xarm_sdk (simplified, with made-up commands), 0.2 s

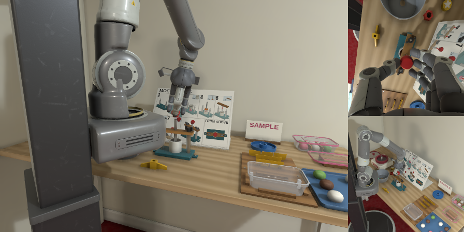R 369 144 201, -10 18 -98, 67 74 7, 30, tips 0 -26 175, 30 18 176, 0 28 178, -30 19 176. Base. Camera -154 -510 355, 60 77 -21, 79 -61 1
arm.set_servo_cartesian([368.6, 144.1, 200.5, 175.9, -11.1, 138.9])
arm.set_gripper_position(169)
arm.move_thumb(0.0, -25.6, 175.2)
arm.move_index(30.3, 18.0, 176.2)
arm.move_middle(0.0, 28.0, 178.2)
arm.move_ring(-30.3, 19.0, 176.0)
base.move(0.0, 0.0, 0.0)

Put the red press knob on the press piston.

arm.set_servo_cartesian([368.6, 144.4, 197.4, 175.1, -11.7, 139.1])
arm.set_gripper_position(86)
arm.move_thumb(0.0, -17.1, 172.9)
arm.move_index(30.3, 18.8, 176.3)
arm.move_middle(0.0, 13.6, 173.6)
arm.move_ring(-30.3, 19.7, 176.1)
base.move(0.3, 0.0, 0.0)
